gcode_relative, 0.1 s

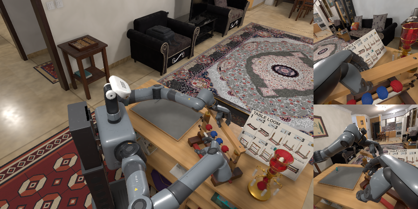R 431 -251 379, -24 72 -66, 88 45 17, 55, tips 17 11 124, 27 82 124, 6 83 124, -13 40 66. L 654 -136 342, 1 -39 -92, -100 1 -1, 28, tips 16 -23 123, 25 -68 125, 6 -68 124, -14 -43 56. Base. Camera -24 -766 1223, 28 70 -66, 94 -35 2

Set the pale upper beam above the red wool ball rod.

T1 G91 G1 X0.0 Y0.0 Z0.0 A0.0 B0.0 C0.0 S54.8
T2 G91 G1 X0.0 Y0.0 Z0.0 A-0.3 B-0.1 C0.0 S13.5
